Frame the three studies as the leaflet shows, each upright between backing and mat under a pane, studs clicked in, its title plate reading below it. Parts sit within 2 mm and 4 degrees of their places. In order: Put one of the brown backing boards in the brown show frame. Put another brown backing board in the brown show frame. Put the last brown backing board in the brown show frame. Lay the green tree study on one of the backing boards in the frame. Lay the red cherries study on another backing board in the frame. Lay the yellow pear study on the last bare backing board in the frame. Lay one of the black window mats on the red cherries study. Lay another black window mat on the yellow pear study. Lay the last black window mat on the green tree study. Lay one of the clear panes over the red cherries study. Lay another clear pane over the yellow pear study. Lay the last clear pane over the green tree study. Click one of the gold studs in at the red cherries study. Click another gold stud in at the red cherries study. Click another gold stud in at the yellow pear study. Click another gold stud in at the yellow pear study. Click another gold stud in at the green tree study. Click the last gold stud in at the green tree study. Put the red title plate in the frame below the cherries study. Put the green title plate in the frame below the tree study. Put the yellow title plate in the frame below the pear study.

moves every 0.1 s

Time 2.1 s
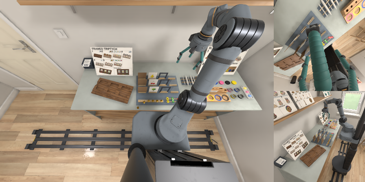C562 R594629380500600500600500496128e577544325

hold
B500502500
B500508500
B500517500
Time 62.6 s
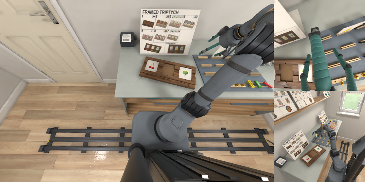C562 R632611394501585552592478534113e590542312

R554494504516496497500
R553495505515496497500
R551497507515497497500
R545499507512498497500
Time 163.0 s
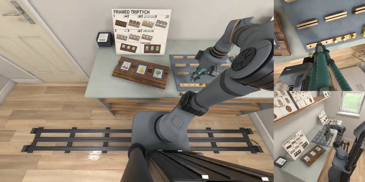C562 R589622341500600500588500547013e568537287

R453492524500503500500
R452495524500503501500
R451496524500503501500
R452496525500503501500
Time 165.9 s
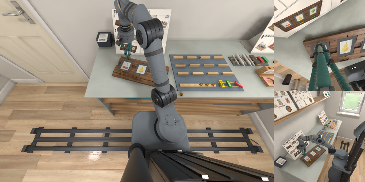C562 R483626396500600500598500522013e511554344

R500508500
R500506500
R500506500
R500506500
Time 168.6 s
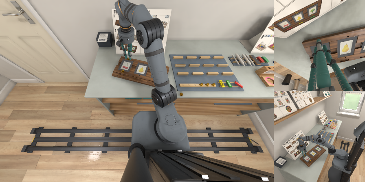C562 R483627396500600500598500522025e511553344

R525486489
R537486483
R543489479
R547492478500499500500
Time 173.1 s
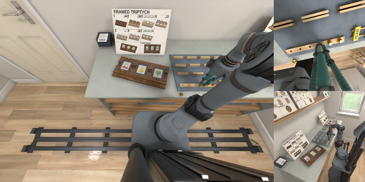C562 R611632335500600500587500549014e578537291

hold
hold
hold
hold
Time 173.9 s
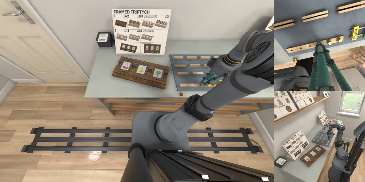C562 R611630335500600500587500549013e577537290

R498487501
R489484507499502500500
R477483514499503500500
R465486521500505500500
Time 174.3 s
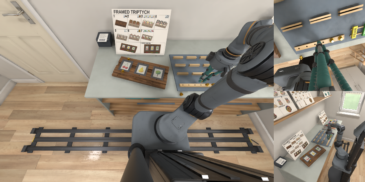C562 R605623339500600500589500547013e574536290

R456490525500507500500
R452493526500508501500
R451495525500508501500
R450496522500508501500
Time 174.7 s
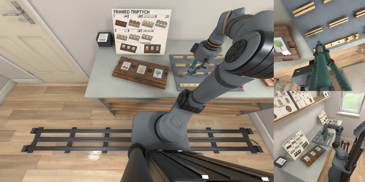C562 R587620348501600500593500537013e567536294

R447496520500508501500
R446497517500508501500
R447498515501508501500
R446499511501506501500
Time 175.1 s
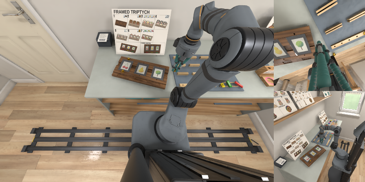C562 R561619357501600500597500524013e559536298

R445500508500504501500
R445501506
R444501504
R445502500
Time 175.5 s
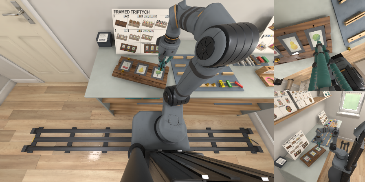C562 R537619359500600500598500522013e550536302

R445503497
R446504495
R448505494
R454507493
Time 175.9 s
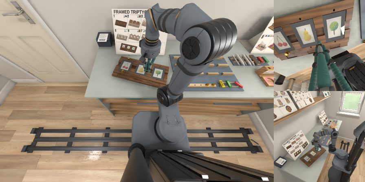C562 R514621357501600500598500522013e541536305

R462508493
R473509495
R483509497
R492507498
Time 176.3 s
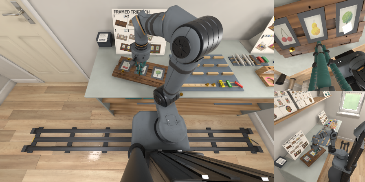C562 R504625355500600500598500522013e535536307

R497503499
R500501500
hold
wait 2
R500503500
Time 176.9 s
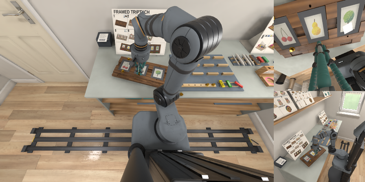C562 R504626355500600500598500522013e534537307

R500506500
R500507500
R500506500
R500506500
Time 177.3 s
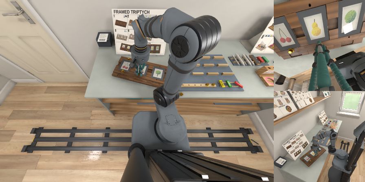C562 R504629355500600500598500522013e534537307

R500507500
R500507501
R500506500
R500505501
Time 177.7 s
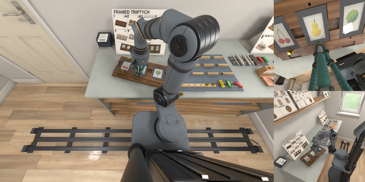C562 R503631355500600500598500522013e533537308

hold
hold
R500502501
R500499501
R500498501
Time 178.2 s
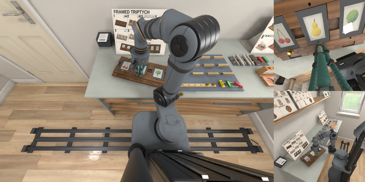C562 R504630355500600500598500522013e534537308

hold
hold
R500498501500500500514
R500498501500500500513
hold
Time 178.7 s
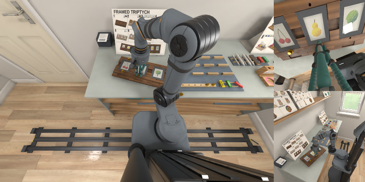C562 R504630355500600500597500522019e533537308

hold
hold
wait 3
R500498499
R500495500
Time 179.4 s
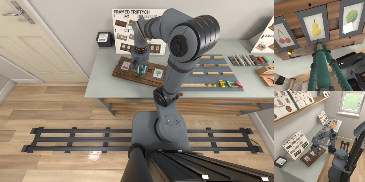C562 R504630355500600500598500522026e534537308

R500492500
R502490500
R514487502500499500500
R527485505500497500500
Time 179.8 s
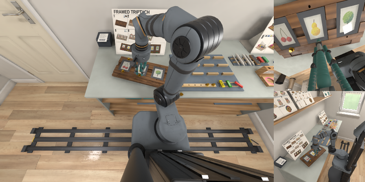C562 R505626355500600500597500522026e536536306

R541486507500495500500
R550490507500494499500
R553493506500494499500
R554494505500493500500
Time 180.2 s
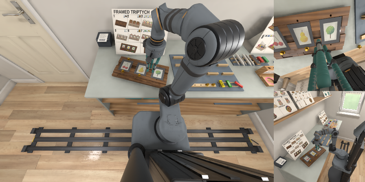C562 R525620358500600500595500531026e545536303

R555495504500492500500
R555496501500492499500
R553497499500493499500
R553498498500493499500
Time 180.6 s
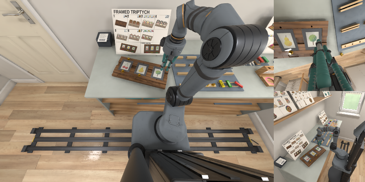C562 R546619359499600500591501540026e555536300

R555499495500493499500
R554499492500494499500
R553499490
R553499488500499499500
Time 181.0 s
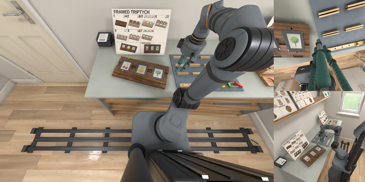C562 R572618356499600500587501549026e563536298

R553501486
R552502483
R551502481
R549502480
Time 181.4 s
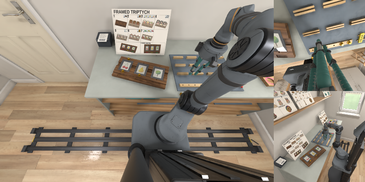C562 R592619349499600500587501549026e571536295

R549504478
R547506477
R540507479
R532507483
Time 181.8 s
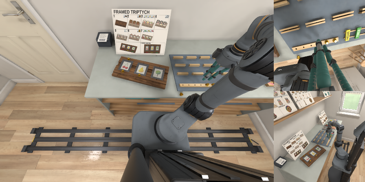C562 R614621339499600500587501549026e579537293

R523508488
R516509491
R508507495
R503503499500500499500
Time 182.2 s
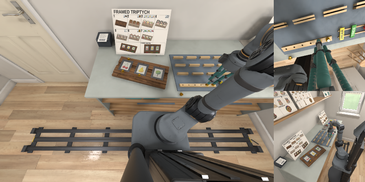C562 R621624335499600500587501549026e583537293

hold
R499500500
hold
hold
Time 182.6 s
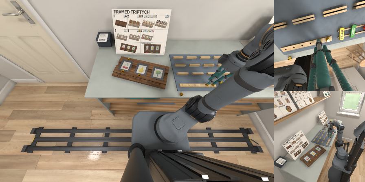C562 R622624335500600500587500549026e582537292

R500508500
R500515500
R500517500
R500513500
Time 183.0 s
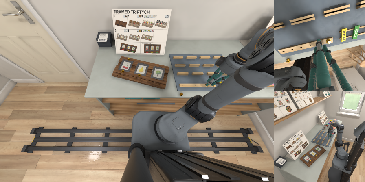C562 R622630335500600500587500549026e583537294

R500508500
R500505500
hold
hold
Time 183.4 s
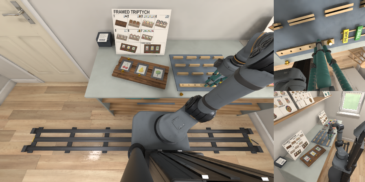C562 R622632335500600500587500549026e584537294

hold
R500500500500500500481
hold
hold
hold
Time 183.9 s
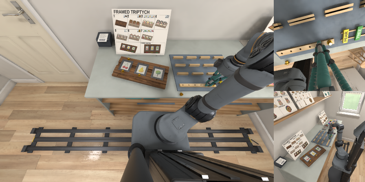C562 R622632335500600500587500549014e584537294

hold
hold
hold
hold
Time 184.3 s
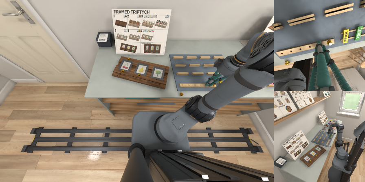C562 R622632335500600500587500549013e584537294

hold
hold
R500496500
R500492500
R500489500
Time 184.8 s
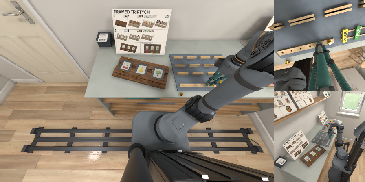C562 R621630335500600500587500549013e583537294

R499487501
R489485505
R477484511500501500500
R464486516500503500500
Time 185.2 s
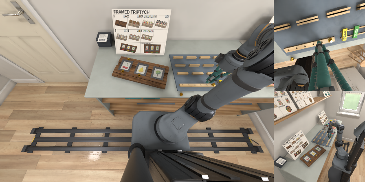C562 R617624337500600500587500549013e579537293

R457489520499503500500
R452492522499503501500
R451495523500503501500
R452496523500504501500
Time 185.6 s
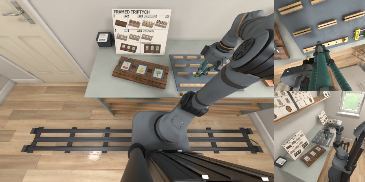C562 R597620346501600500590499544013e571536294

R452496523500504501500
R452497523500504501500
R451498523501504501500
R451499523501504501500
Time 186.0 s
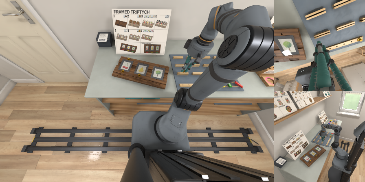C562 R577619356500600500592500538013e563536299

R451499523500504500500
R451500523500504500500
R452500523500504501500
R452501522501504501500
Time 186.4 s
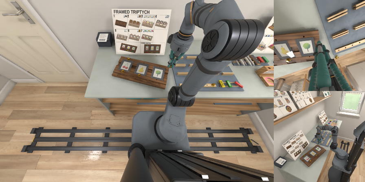C562 R556619366501600499595500533013e555537308

R452501522501504501500
R452502523501504501500
R452503523501504501500
R453505523501504500500
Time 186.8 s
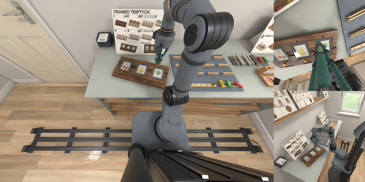C562 R537620375500600499596500527013e545538319

R455506522501503500500
R461507519501502501500
R468507515501502501500
R478508511
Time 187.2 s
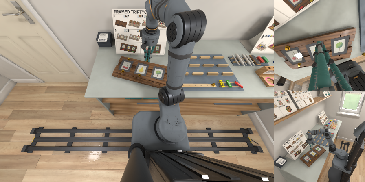C562 R517623384501600499597500523013e535541328

R485509508
R493507504
R498503501
hold
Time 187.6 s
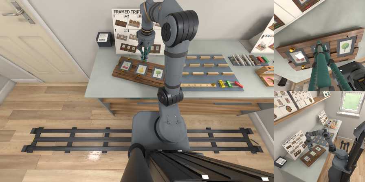C562 R513626386500600500597500522013e532542331

R500500500
hold
hold
R500504500
R500507500500501500500
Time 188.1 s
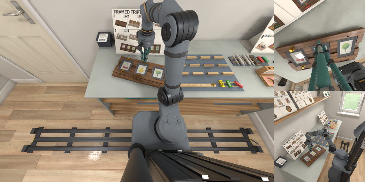C562 R513627386500600500598500522013e532542331

R500508501
R500506501
R500506500
R500507500
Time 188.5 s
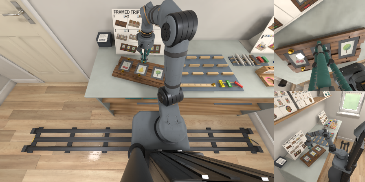C562 R513630386500600500598500522013e532543332

R500509501
R500507501
hold
hold
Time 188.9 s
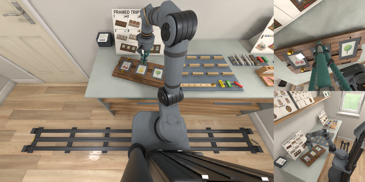C562 R513631387500600500598500522013e532543332

R500502501
R500499501
hold
hold
R500498501500500500514
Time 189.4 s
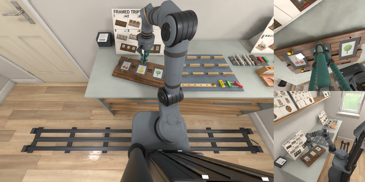C562 R513631386500600500598500522013e532543332

R500498501500500500512
hold
hold
hold
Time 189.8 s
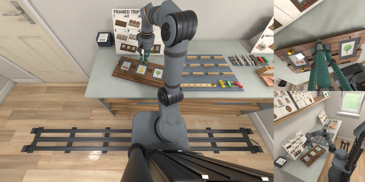C562 R513630386500600500598500522026e532543332

hold
R500498500
R500495500
R500492500
R500490500
